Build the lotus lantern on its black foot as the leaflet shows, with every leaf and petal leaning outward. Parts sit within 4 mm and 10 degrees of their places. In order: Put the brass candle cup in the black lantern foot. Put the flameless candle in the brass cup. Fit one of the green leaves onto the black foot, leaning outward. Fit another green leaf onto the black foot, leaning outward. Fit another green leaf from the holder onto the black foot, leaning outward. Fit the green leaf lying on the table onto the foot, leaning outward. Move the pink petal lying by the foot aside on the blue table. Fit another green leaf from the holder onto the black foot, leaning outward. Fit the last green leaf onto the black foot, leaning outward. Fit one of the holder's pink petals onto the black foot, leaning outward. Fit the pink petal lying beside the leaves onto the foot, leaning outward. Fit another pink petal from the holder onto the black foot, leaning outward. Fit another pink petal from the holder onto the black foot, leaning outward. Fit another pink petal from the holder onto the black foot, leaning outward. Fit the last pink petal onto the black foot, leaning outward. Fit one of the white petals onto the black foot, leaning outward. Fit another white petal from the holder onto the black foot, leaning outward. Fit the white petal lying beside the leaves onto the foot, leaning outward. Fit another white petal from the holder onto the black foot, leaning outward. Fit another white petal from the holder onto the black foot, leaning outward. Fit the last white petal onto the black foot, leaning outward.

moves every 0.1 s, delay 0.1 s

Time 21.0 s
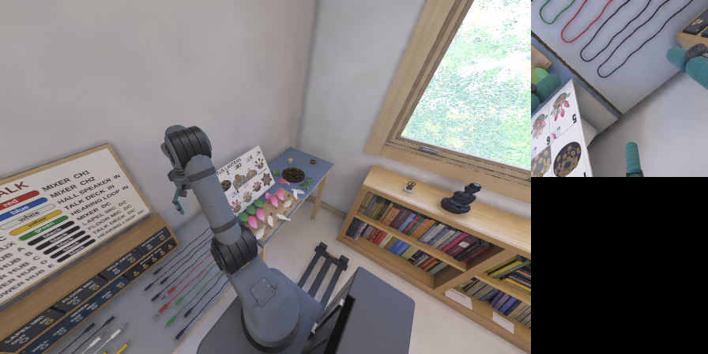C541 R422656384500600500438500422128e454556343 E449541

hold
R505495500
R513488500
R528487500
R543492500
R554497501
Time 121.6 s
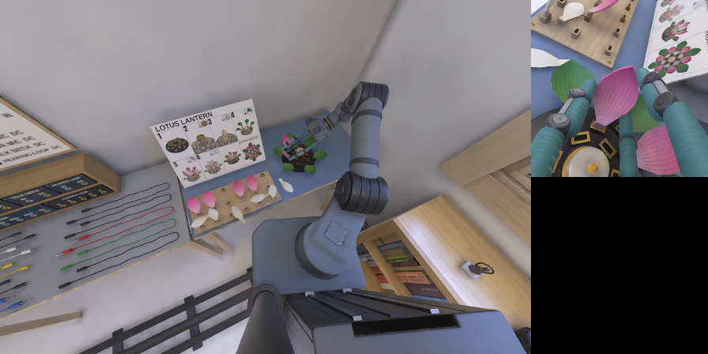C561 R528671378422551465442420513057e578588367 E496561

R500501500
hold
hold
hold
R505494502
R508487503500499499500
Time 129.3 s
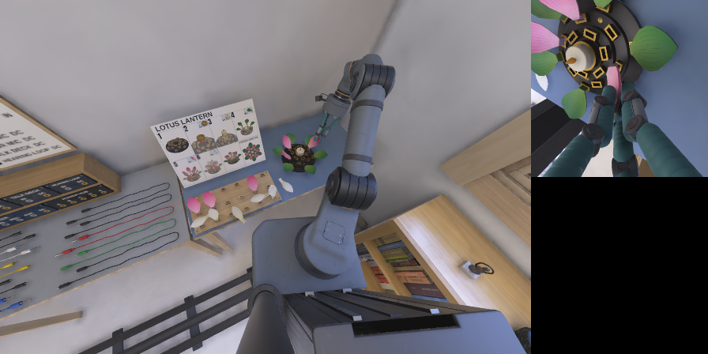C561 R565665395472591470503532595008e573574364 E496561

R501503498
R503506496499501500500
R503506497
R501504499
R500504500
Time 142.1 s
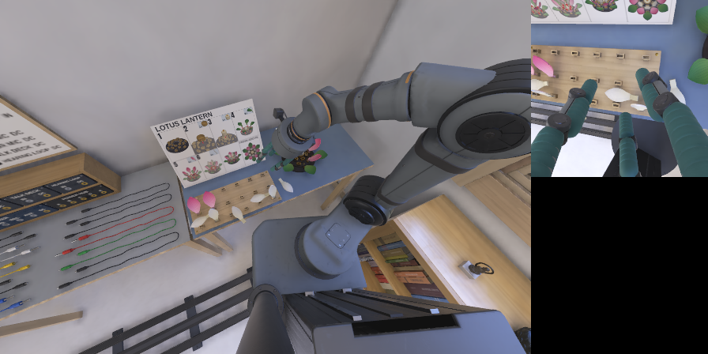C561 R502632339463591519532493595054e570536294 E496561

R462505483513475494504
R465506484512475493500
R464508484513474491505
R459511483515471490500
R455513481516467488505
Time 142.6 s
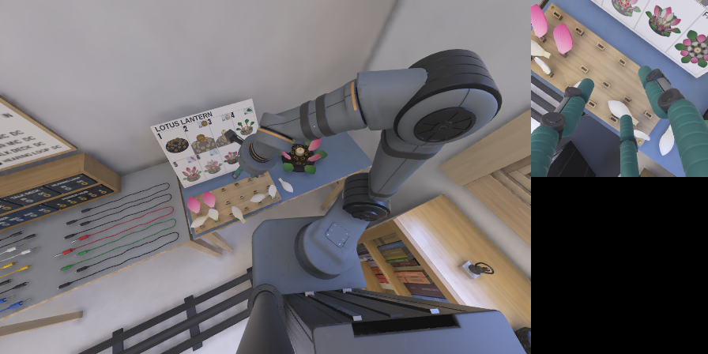C561 R480635330467591525479467592064e554538300 E496561

R455516481517465487500
R456518482517465486500
R458520483517465485500
R459521484517465484500
R461523485516465483500
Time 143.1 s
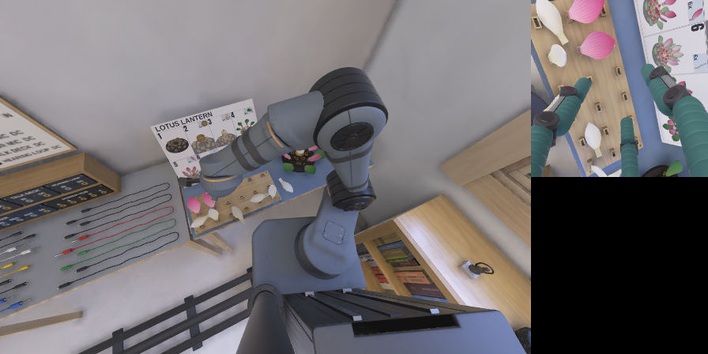C561 R454645319473590535417460539069e520546299 E496561

R462526486516464483500
R464528488515464482500
R467529490515465481500
R472527492513468482500
R477525495511472484500
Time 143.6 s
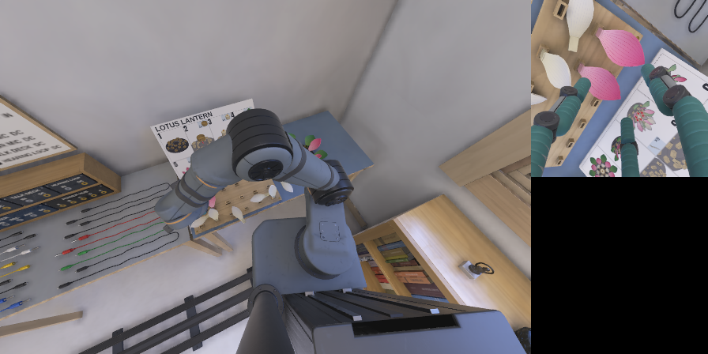C561 R437658312478587543404488475069e497555293 E496561

R485520499508480489500
R491515502505488493500
R496508502502494497500
hold
hold
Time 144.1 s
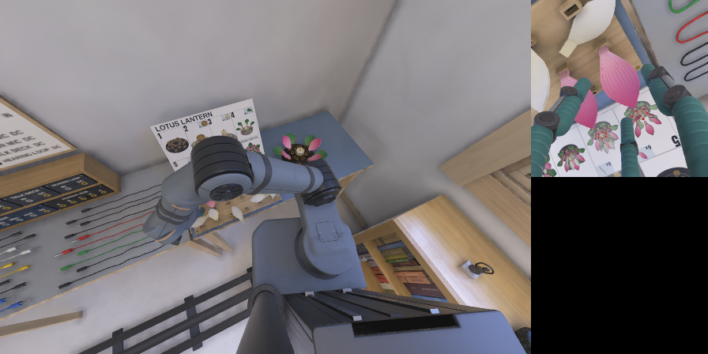C561 R429668311480586548417511445069e484563289 E496561

R501500500
R500502500
R498509504
R496515507
R496516508
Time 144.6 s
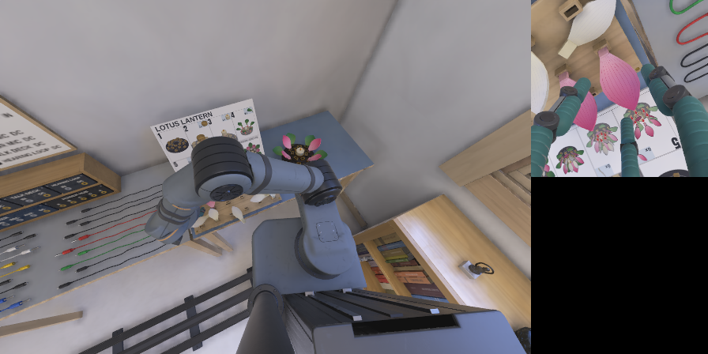C561 R428670312480586547417511445069e483564289 E496561

R497513507
R498507504
hold
hold
R501500500500500500473
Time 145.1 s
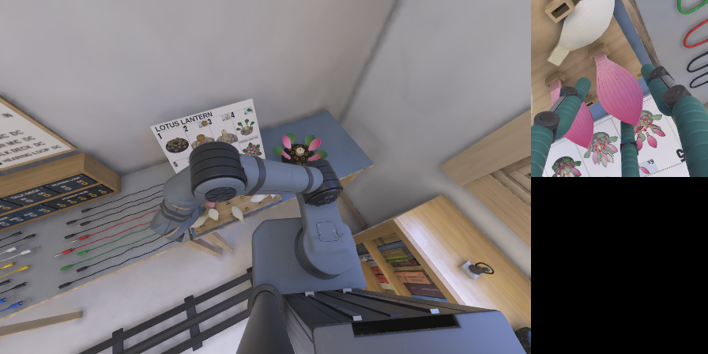C561 R427675315480586547417511445069e480568290 E496561

hold
R500500500
hold
hold
hold
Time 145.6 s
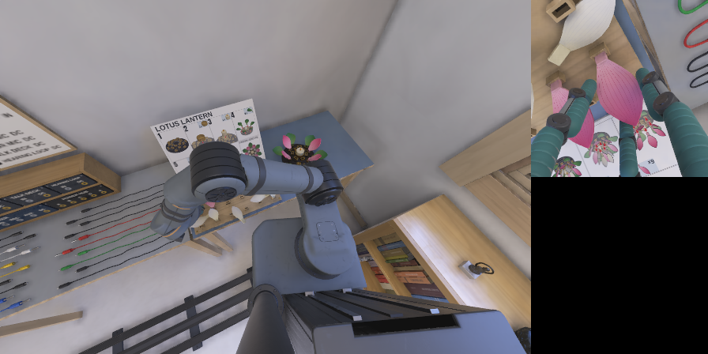C561 R427675315480586547417511445054e481568290 E496561

hold
hold
hold
hold
R500494500
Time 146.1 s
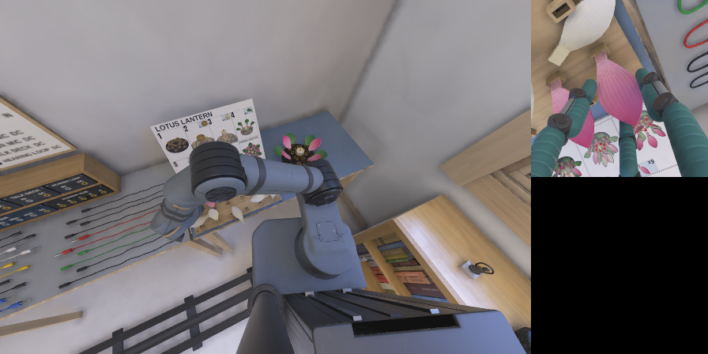C561 R427675315480586547417511445053e481568290 E496561

R500488501
R502483502500501501500
R506481503498503501500
R515480504493512505500
R525482506487523510500
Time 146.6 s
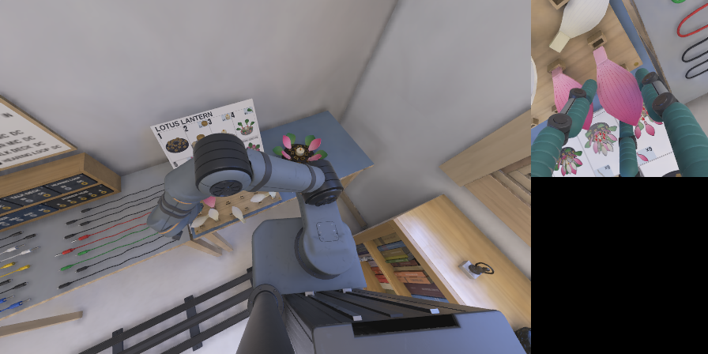C561 R428668316479586547416509446053e484563292 E496561

R534484508483530513500
R541485510481533512500
R543487511480535511500
R544488512480535509500
R545490514481535507500
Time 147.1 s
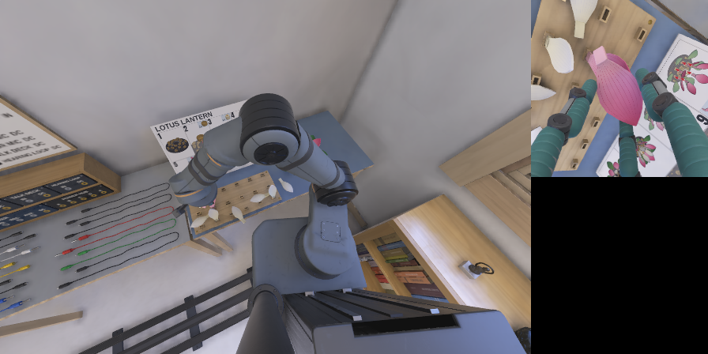C561 R447660320481593530402480499053e505552301 E496561

R546492515481536506500
R546494516482536504500
R546494516482536502500
R546495517482536501500
R546496518482536500500
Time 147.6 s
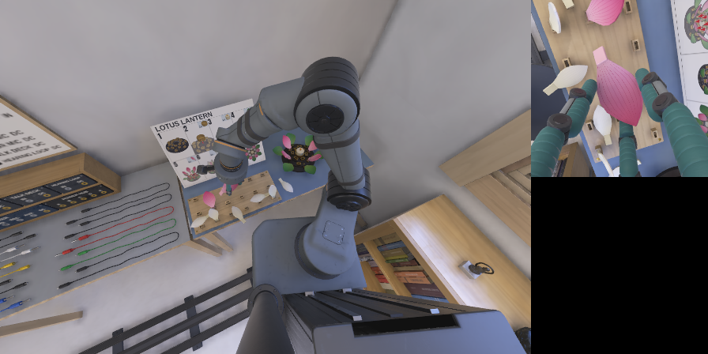C561 R471655328483598509427481566053e527544310 E496561

R546498519482536498500
R545499519483536496500
R544499519483536494500
R544500520484536493500
R543502521484535492500
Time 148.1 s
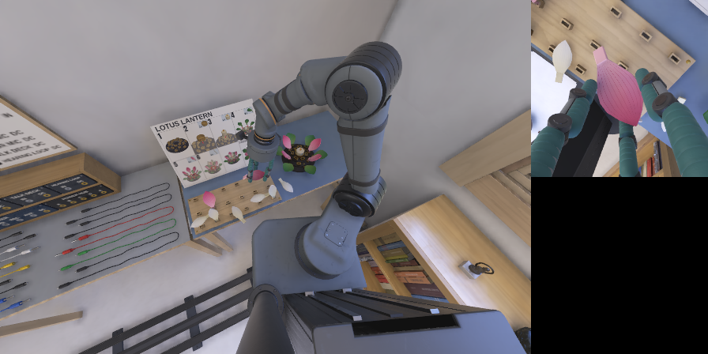C561 R498653340486598484494515599053e543544321 E496561

R543503521484535490500
R542505521484535487500
R541506522485534486500
R540507523485534484500
R540509523485533483500
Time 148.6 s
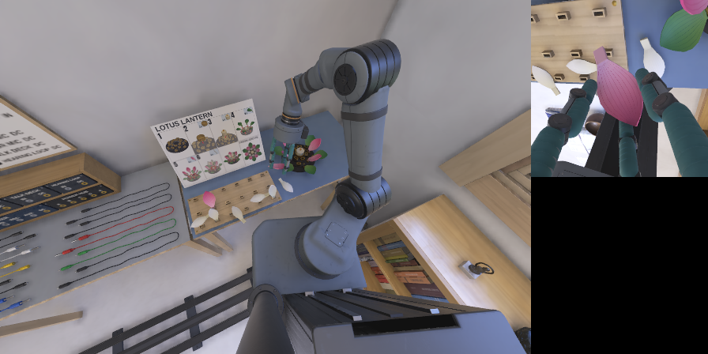C561 R519655350488593465554535577053e548549334 E496561

R537511522485533481500
R535513522485532480500
R528515519486528480500
R522516515489523482500
R514516510494514488500
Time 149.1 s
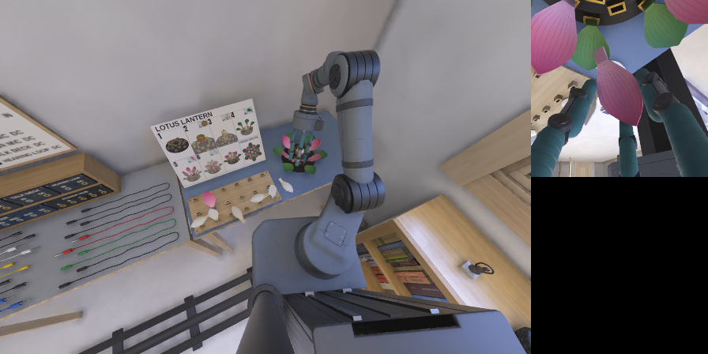C561 R538661361490583445595524520053e553563355 E496561

R507515506498505495500
R502510503
R500504502501500499500
hold
hold
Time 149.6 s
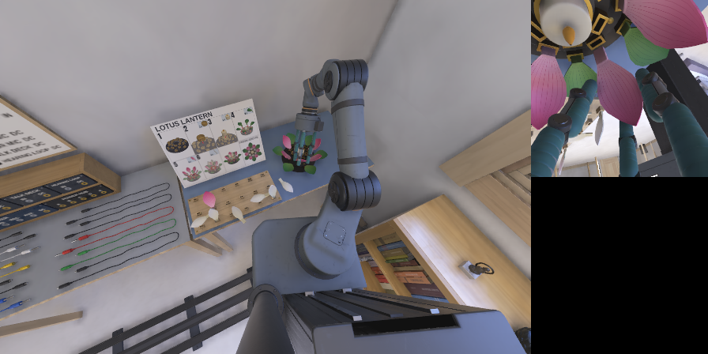C561 R542667365492581442599514506053e553570362 E496561

R501503501
R501506502
R500506501
R500504500500499500500
R500504500
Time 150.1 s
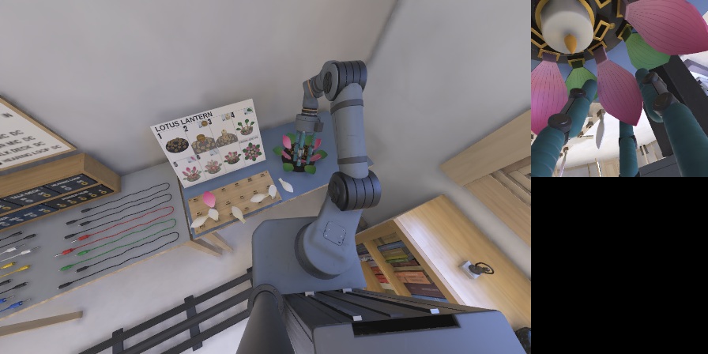C561 R542669365492581442599513506053e553572363 E496561

R500505500
hold
hold
hold
R500503499501501500500
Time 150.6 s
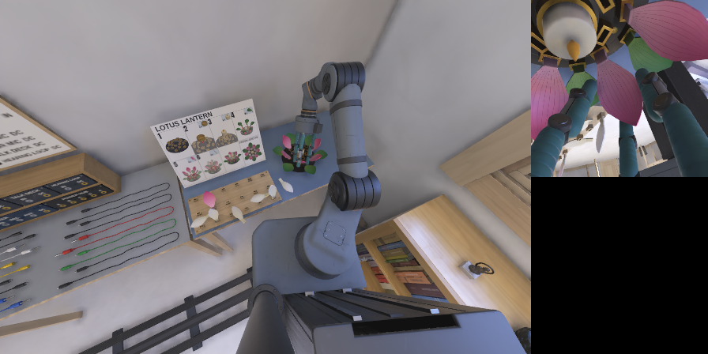C561 R542670365493581442599513507053e553572363 E496561

R500505499502502500513
R500504499
R500502499500500500500
hold
hold
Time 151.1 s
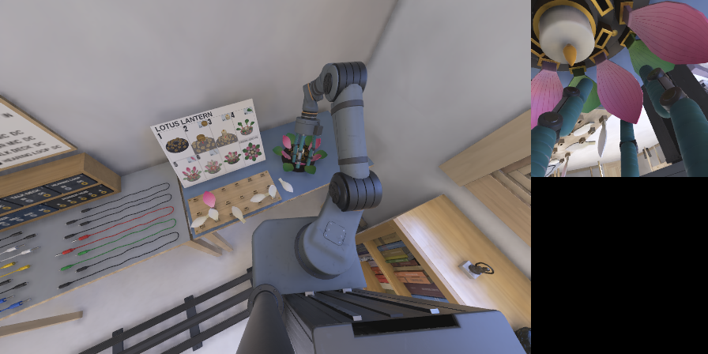C561 R542672365492582444599513505066e554572363 E496561

hold
R500494505
R500487509
R498480510501498502500
R495476508503493504500
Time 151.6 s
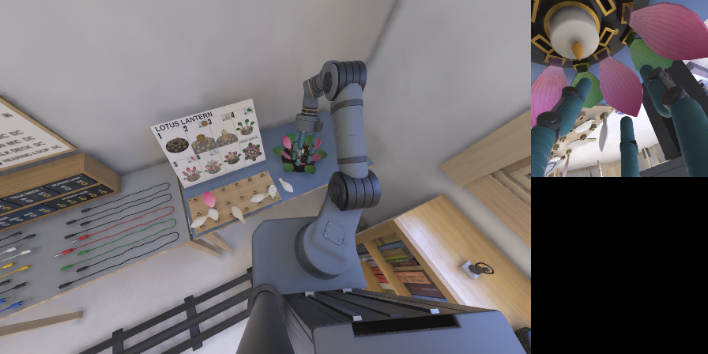C561 R542668367492582444599514506066e553572363 E496561

R485475501508482510500e495479479
R474477493513472516500
R469480485515467518500
R465482482515465518500
R463485480515464516500
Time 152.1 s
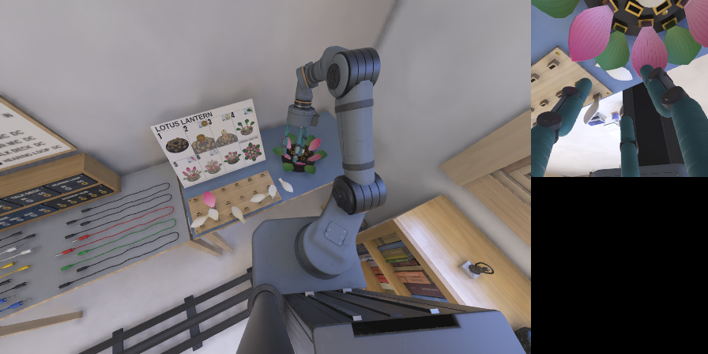C561 R528655364493592460575531558066e549555346 E496561

R462487479515464514500
R461489477515463511500
R460490476515463510503
R460492476515463508500
R461495476514463506500
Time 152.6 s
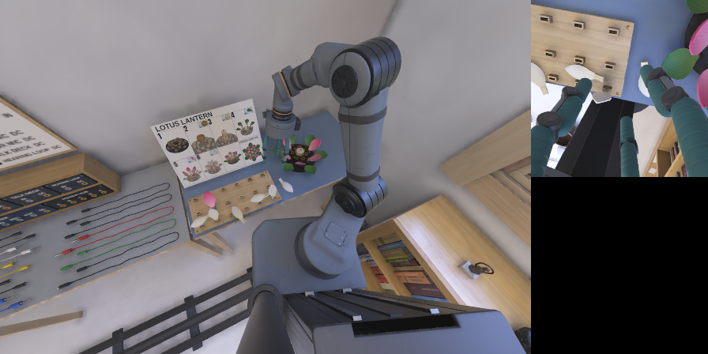C561 R509650352493598481519520596067e544546328 E496561

R459497476514463504500
R459498476514463503500
R459499475514462501500
R459501475514462499500
R459504476514463497500
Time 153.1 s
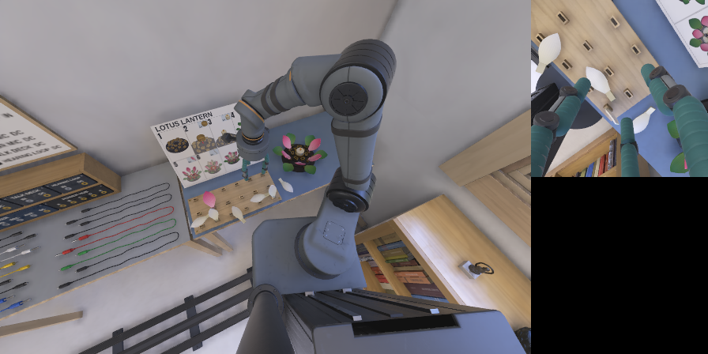C561 R485649338494600507443491582069e534541313 E496561

R459505477514463496500
R460506476515462494500
R460508476515462492500
R460511478515463490500
R461513479515464488500e456516478
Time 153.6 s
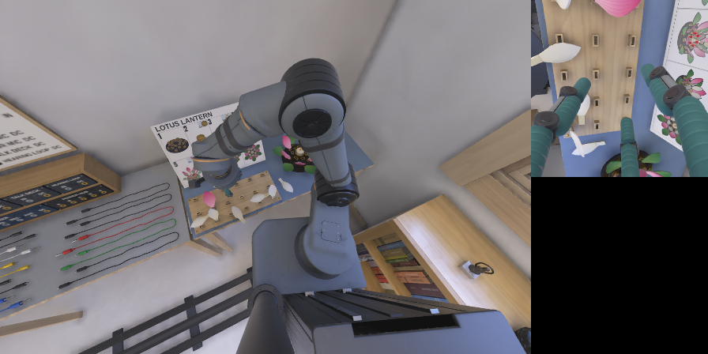C561 R465652326494596528405486527069e518544307 E496561

R463515480515464487500e454520475
R465516482514464485500e455521475
R470518487513468485500
R476518492512473486500
R483517497508482491500
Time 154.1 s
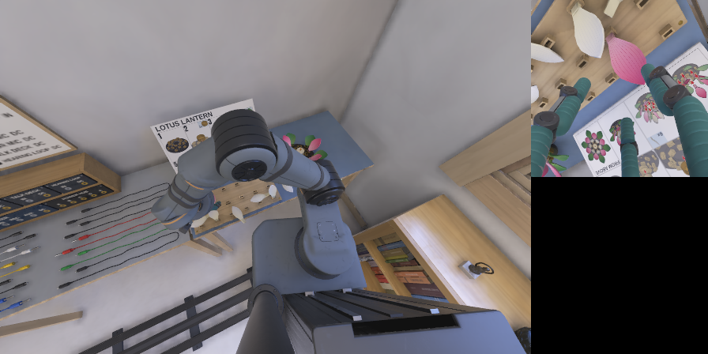C561 R447661317495587549408515463069e494554294 E496561

R489515500504490495500
R496509501
hold
hold
R500499501500500500500
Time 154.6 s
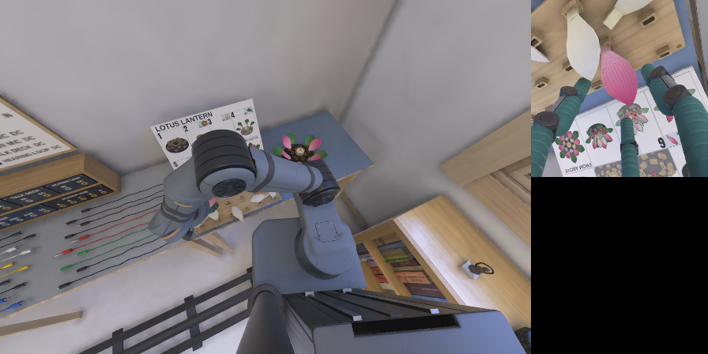C561 R443666316494585553415524452069e485560289 E496561

hold
hold
R500507504
R499514508
R498518511501500500500
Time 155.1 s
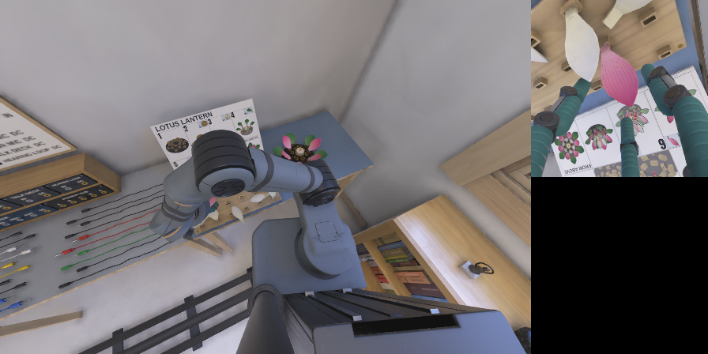C561 R442668318494585553415524452069e485561290 E496561

R499518511
R499514508
R499510506
R499505504
hold
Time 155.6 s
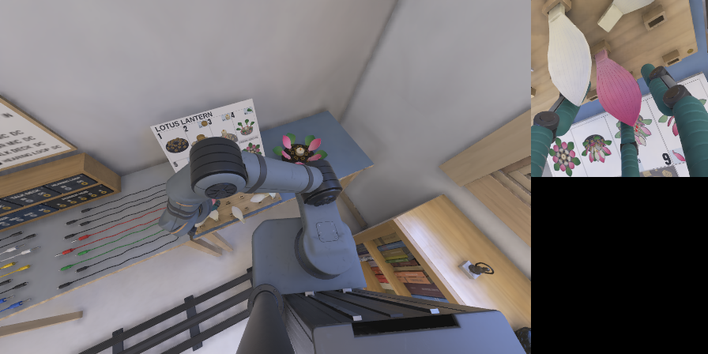C561 R442676322494584554415524453069e481567291 E496561

hold
R501500499500500500473
hold
R500500500
hold
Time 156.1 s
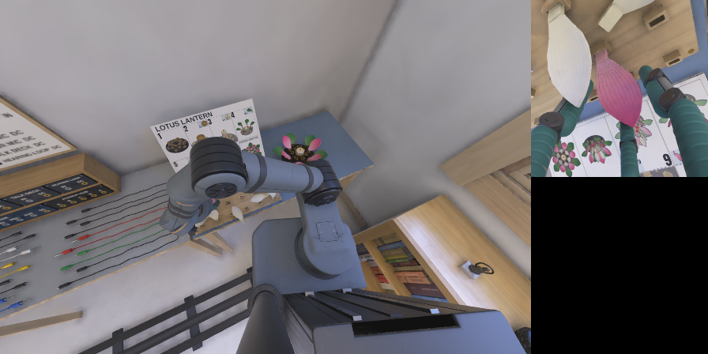C561 R442676322494584554415524453055e481567291 E496561

hold
hold
hold
hold
hold
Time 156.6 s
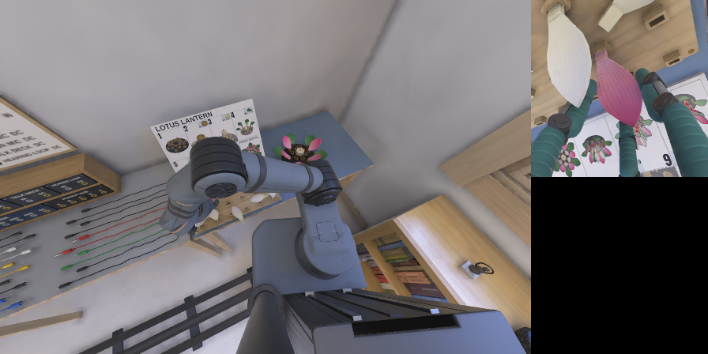C561 R442676322494584553415524453053e481567291 E496561

hold
R500494501
R500487502
R502480504
R506475507500501500500
